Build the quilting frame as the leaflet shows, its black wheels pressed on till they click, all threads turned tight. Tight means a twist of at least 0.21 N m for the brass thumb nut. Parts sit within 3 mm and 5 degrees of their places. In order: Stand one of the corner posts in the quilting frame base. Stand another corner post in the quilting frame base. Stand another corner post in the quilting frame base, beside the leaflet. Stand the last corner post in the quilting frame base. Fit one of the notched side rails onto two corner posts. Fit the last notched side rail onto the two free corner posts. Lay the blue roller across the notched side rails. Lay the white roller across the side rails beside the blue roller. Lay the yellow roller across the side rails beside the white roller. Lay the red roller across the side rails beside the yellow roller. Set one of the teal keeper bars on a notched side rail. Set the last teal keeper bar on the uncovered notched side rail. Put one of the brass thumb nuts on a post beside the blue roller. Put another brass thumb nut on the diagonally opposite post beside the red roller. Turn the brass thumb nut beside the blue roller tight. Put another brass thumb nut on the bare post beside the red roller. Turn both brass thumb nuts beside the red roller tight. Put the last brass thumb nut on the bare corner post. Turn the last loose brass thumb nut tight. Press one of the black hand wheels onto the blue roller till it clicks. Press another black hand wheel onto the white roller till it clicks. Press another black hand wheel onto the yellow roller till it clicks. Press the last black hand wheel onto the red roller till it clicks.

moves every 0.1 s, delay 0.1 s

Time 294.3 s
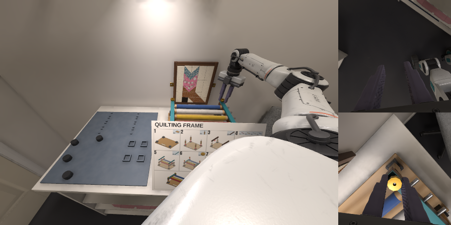C540 R585604400500600500540500409027e596541326 L391593213500600500578500562037e394540140 E457540

R500500500500555500500
R501500500500555500500
R500500500500555500500
R500500500500556500500
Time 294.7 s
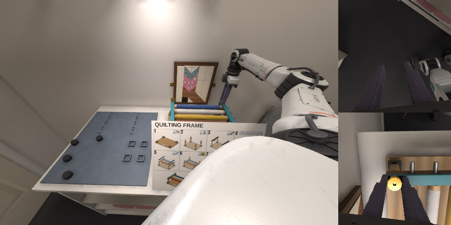C540 R585604400500600500460500408027e596541326 L391593213500600500578500562037e394540140 E457540

R500500500500556500500
R500500500500551500510
R501500500500532500500
hold
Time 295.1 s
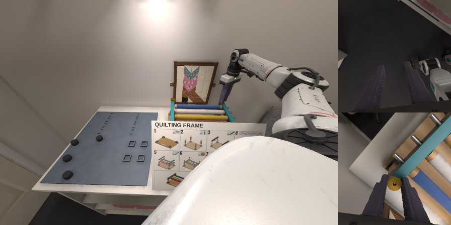C540 R585604400500600500411500454036e596541326 L391593213500600500578500562037e394540140 E457540

R500500500500502500500
hold
hold
hold
R500500500500477500500
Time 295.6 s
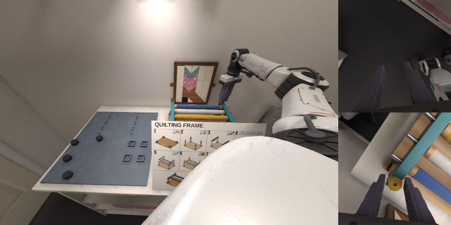C540 R586604400500600500410500456037e596541326 L391593213500600500578500562037e394540140 E457540

R500500500500454500500
R500500500500445500500
R500500500500445500500
R500500500500445500500
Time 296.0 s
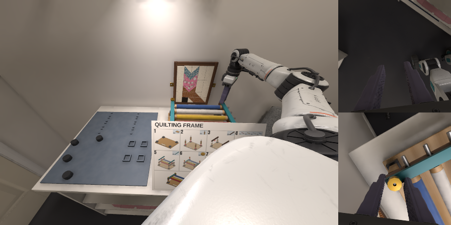C540 R585604400500600500455500411037e596542326 L391593213500600500578500562037e394540140 E457540

R500500500500445500500
R500501500500444499500
R500501500500444499500
R500500500500445500500
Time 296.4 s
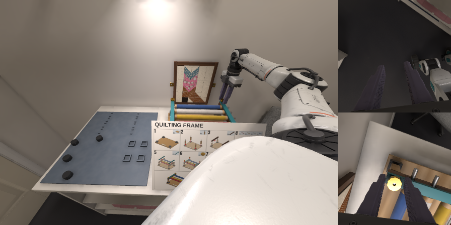C540 R585604400500600500536500407037e596542326 L391593213500600500578500562037e394540140 E457540

R500500500500445500500
R500500500500445500500
R500500500500445500500
R500500500500445501500
